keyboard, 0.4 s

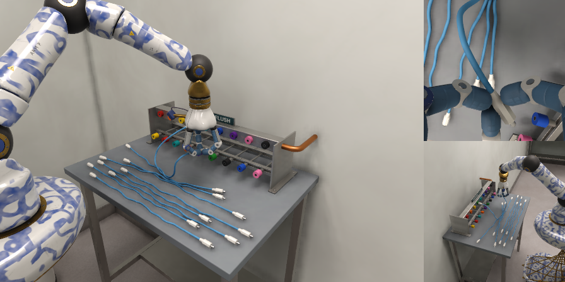R -32 387 772, 1 100 2, 75 -2 66, 9, tips 0 -11 131, 14 7 133, -11 3 131. Base. Camera 511, 0 41 91, 100 0 0

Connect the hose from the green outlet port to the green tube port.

> a11 f35 w16 q17 x9
